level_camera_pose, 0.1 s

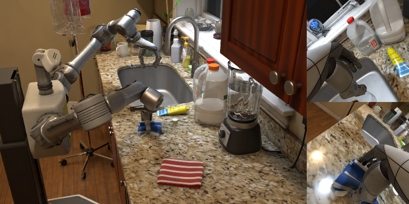R -54 798 1361, -1 100 6, -15 -6 99, 80, tips 13 15 134, 24 109 136, 6 113 135, -11 113 131. L -35 597 1632, 2 100 0, -99 2 -16, 40, tips 14 -23 134, 25 -79 135, 6 -79 135, -11 -79 131. Camera 1730, -1 44 90, 100 3 0
R487700590499600506485494599080t500500500i500500500m500500500r500500500 L491649658502600500401502484040t500500500i500500500m500500500r500500500

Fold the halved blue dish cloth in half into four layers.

R487700590499600506485494599079t500502500i501503499 L491649658502600500401502484041t500500499i499499500m501500500r500501500
